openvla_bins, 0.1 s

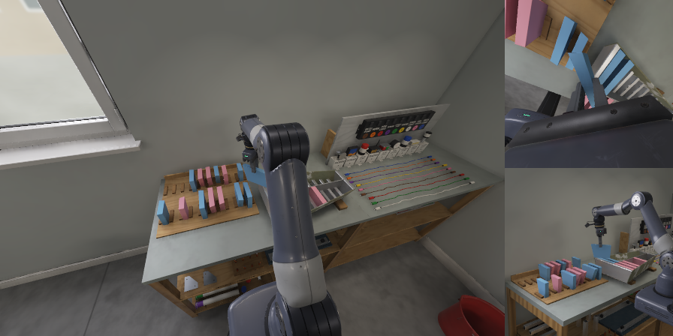R 13 3 800, 10 79 61, 46 -58 67, 18. Base. Camera 760, 0 -76 -65

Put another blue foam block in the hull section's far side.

150 124 133 128 154 151 37 128 128 128
